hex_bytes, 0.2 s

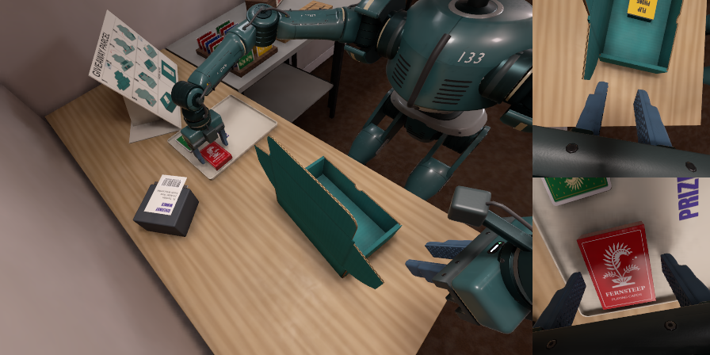R -236 583 500, 0 100 0, 71 0 71, 84. L 175 363 93, -23 91 35, 82 0 57, 30. Base. Camera 617, -10 83 55, 99 12 0

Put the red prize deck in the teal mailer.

7FE7FB8A58008008003C5800800800800800800B99800800800
